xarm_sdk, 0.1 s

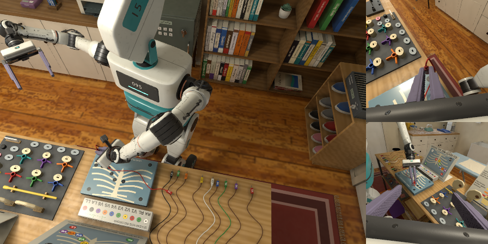R 309 -433 352, 42 79 -44, 88 -47 0, 128. L 387 -104 103, -6 -72 -69, -100 8 -1, 11. Base. Camera 639 459 1145, -48 -24 -84, -47 88 2
right.set_servo_cartesian([308.9, -432.6, 351.8, -179.7, -63.9, 61.8])
right.set_gripper_position(850)
left.set_servo_cartesian([387.3, -104.5, 103.3, -179.5, -46.5, -95.2])
left.set_gripper_position(72)
base.move(0.0, 0.0, 0.0)

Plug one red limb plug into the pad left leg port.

right.set_servo_cartesian([309.3, -431.2, 352.7, -179.8, -63.9, 61.8])
left.set_servo_cartesian([387.1, -103.0, 97.3, -179.5, -46.6, -103.1])
left.set_gripper_position(2)
base.move(-0.2, 0.0, 0.0)
